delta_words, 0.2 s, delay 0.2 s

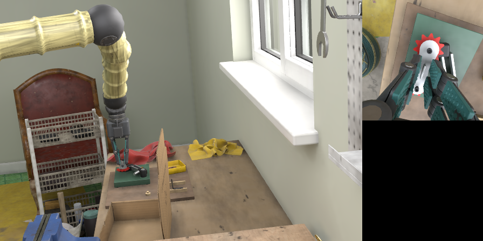R -274 624 1939, 1 100 0, 100 -1 8, 16. Base. Camera 720, -2 25 97, 100 9 0

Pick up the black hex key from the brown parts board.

R right 46 up 20 near 33 tipaway 0 open 34 B500500500
